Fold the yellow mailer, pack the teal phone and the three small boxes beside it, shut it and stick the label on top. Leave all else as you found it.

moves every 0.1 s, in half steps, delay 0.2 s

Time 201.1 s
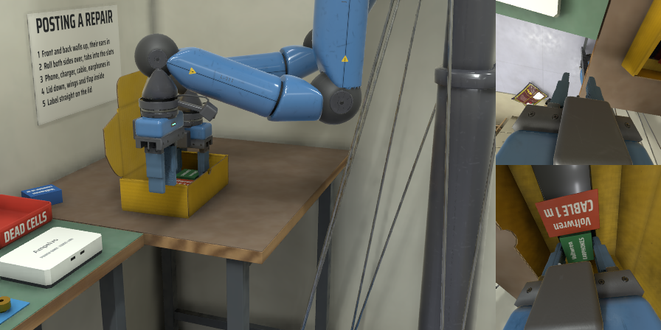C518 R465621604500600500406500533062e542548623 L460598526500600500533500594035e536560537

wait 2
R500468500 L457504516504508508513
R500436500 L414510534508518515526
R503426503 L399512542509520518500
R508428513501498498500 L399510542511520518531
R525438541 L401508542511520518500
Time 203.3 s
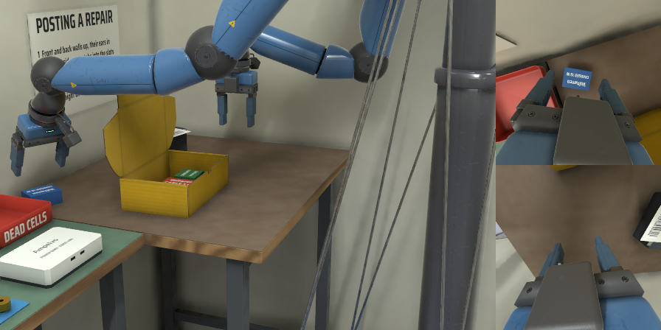C518 R491598645500600500406500533062e569558635 L386606583470588536576500565087e482541547

hold
hold
L499536502500502500496
L501570503
L502568501
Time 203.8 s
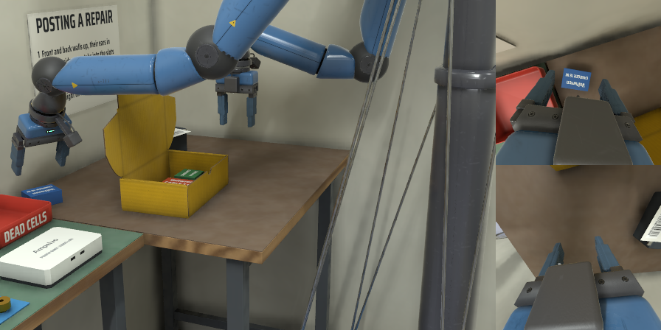C518 R492598645500600500406500533062e569558635 L386606583469588536576500565087e481540548

L501550498
L503540499500500500496
L502534501500500500496
L500520500498500499496
L500504500500500500496
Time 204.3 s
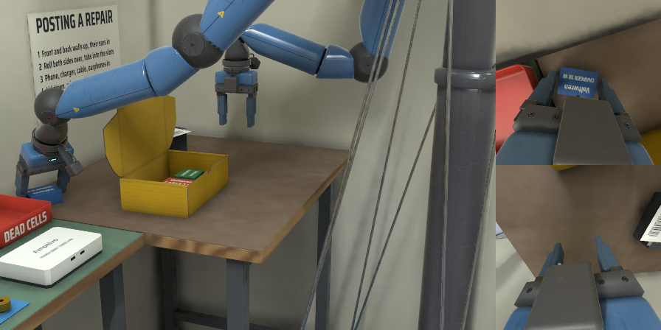C518 R492598645500600500406500533062e569558635 L387622583470588536577499564079e474533549

L500498500500500500496
L503500499500500500496
hold
L500500500500500500496
L500500500
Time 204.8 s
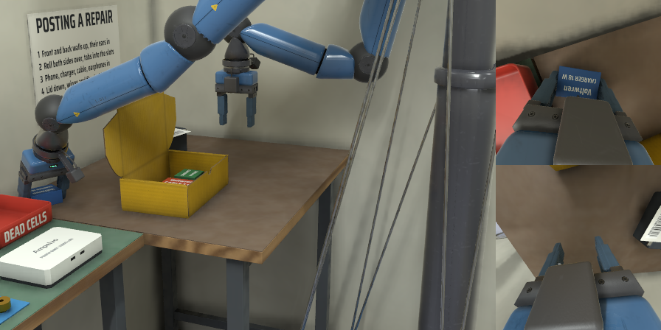C518 R492598645500600500406500533062e569558635 L387624583470588536577500564074e473533549

hold
hold
L503478497499502502500
L505456491501506504500
L518450476502510507500
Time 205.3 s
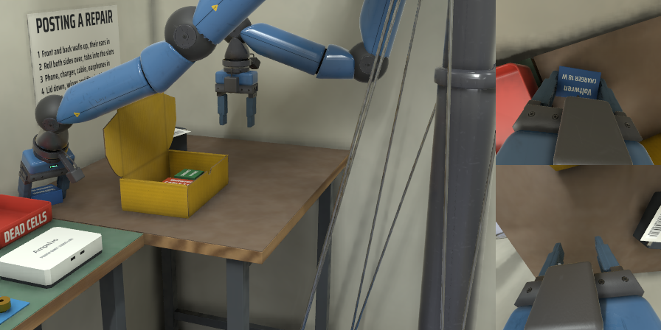C518 R491598645500600500406500533062e569558635 L387622583470588536577500564073e475535549

L535452454503514509500
L549458438503516511500
L558466428503516511500
L564476424503516509500
L566482424502516507500
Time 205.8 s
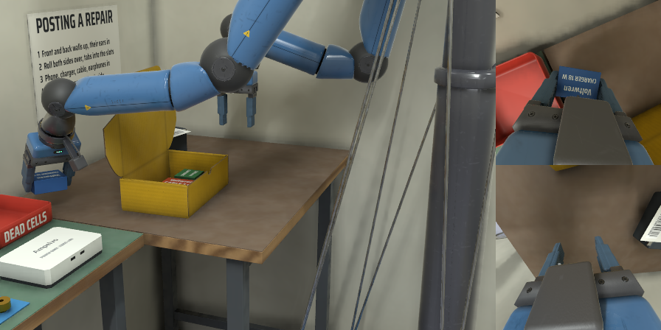C518 R492598645500600500406500533062e569558635 L397610569467585542584506554073e496550540

L568482425500516506500
L572484430501516504500
L579484441499518502500
L589484457498522499500
L595486484497526497500
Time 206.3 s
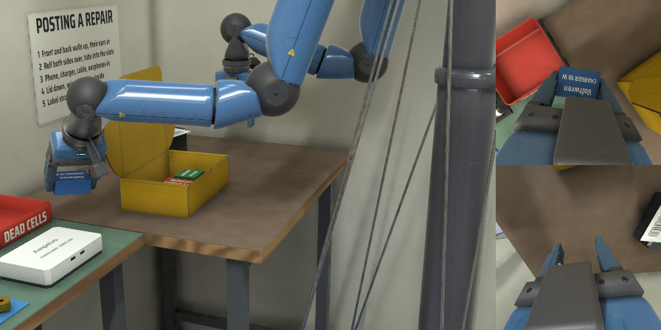C518 R492598645500600500406500533062e569558635 L417605550470583547591511540073e514557534

L598488510495530494500
L592490535496534492500
L583494557494540492500
L570496572492544491500
L560500584494546492500
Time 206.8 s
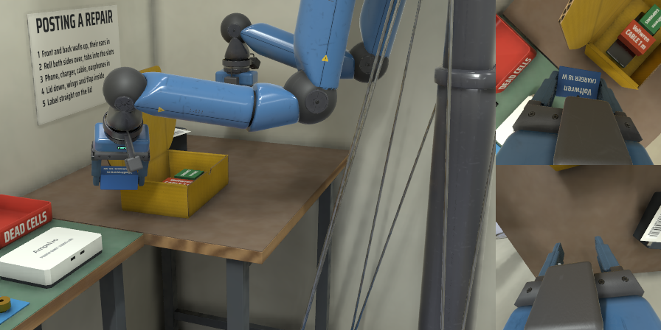C518 R492598645500600500406500533062e569558635 L442602555488586549599507511073e528559536

L552502590496548492500
L547504592496550492500
L534502573498540493500
L515500534
hold
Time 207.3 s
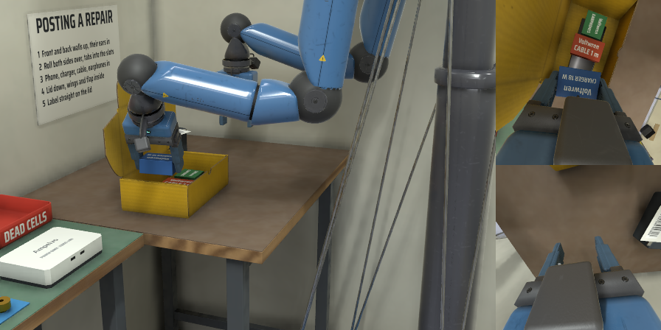C518 R492598645500600500406500533062e569558635 L455602576513589545596501471073e526559539

L500500500
hold
L499514502500502500500
L499540502
L500558500
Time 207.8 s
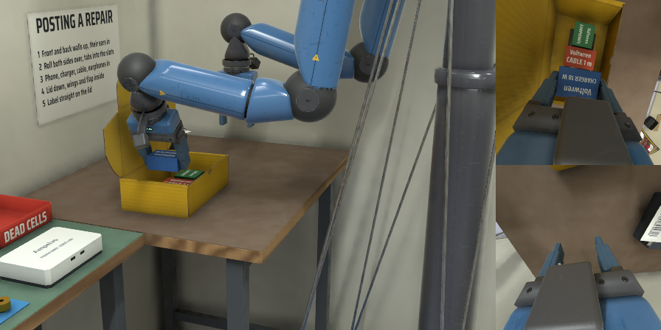C518 R492598645500600500406500533062e569558635 L456603578515588544595500467073e525559539

L501564498
L501556498
L500540500
L500522500499500502510
L500508500500500500509
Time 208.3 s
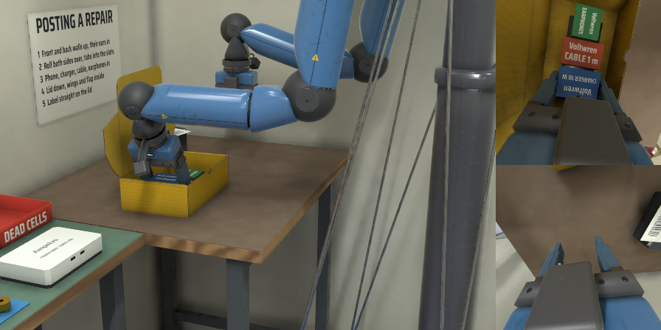C518 R492598645500600500406500533062e569558635 L456618578516588544594500467073e525559539

hold
hold
hold
hold
hold
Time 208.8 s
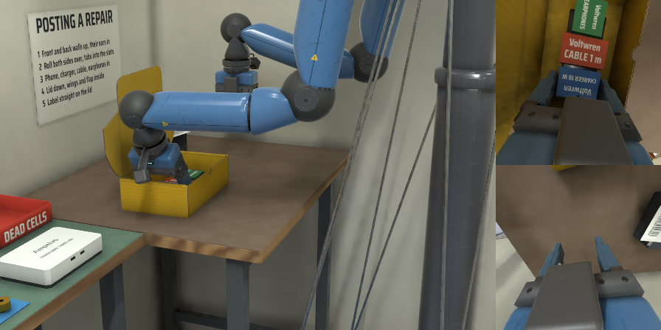C518 R492598645500600500406500533062e569558635 L456620578516588544594500467082e525559539

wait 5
L502466501
L503430499500500500481
L504418495
L507422483500500500460
L524442449500500500460
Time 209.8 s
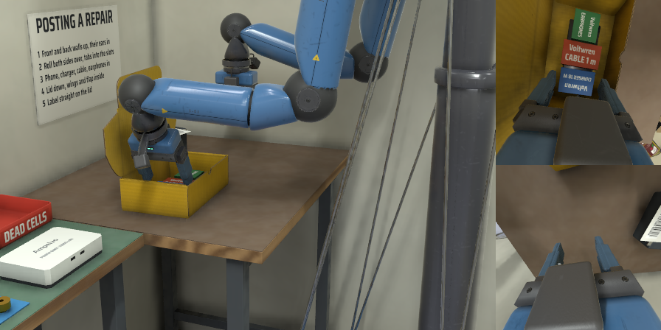C518 R492598645500600500406500533062e569558635 L456608578516588544594500467082e526559539

L539468422500500500460
L531486443501500498466
hold
L501500498
hold
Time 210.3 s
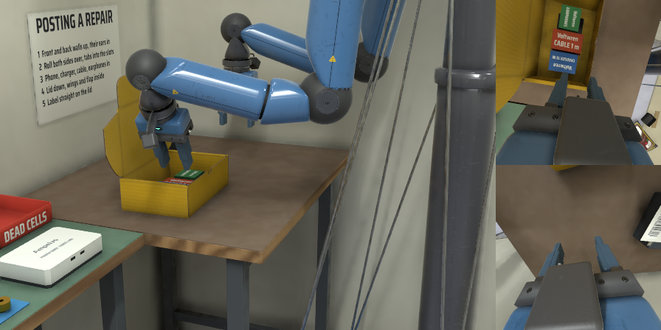C518 R492598645500600500406500533062e569558635 L462599565516588545594500467035e532560537

hold
hold
hold
hold
hold
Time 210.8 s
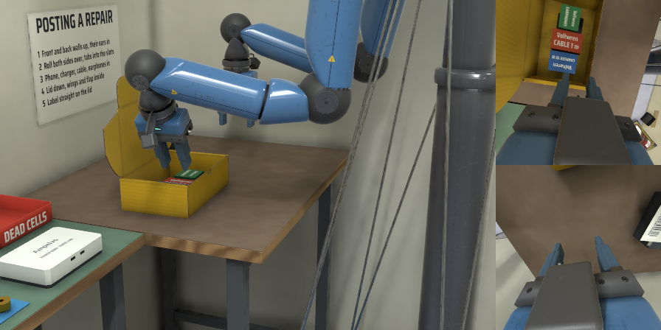C518 R492598645500600500406500533062e569558636 L462599565516588544594499467035e532560537

B497502500
B490508500
B481516499
B473521499
B470523500
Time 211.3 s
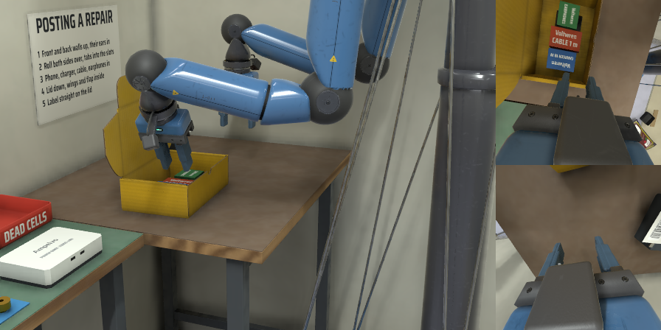C518 R493599642500600499406500533062e571558631 L464600562516588544594499467035e534560533

B473521500
B481515499
B492507499
hold
hold
